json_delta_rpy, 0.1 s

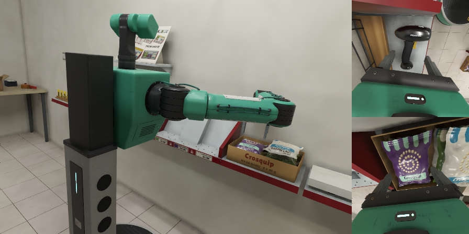R 642 -398 122, -11 0 -99, 2 -100 0, 110. L 568 357 92, -1 -1 -100, -99 14 0, 83. Base. Camera -554 -712 496, 78 57 -26, 60 -79 8

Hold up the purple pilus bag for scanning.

{"right": {"position": {"x": 4.4, "y": 0.6, "z": -17.0}, "rotation": {"roll": 0.0, "pitch": 0.0, "yaw": 0.1}}, "left": {"position": {"x": 0.8, "y": -1.8, "z": -12.1}, "rotation": {"roll": 0.0, "pitch": 0.0, "yaw": -0.3}}}
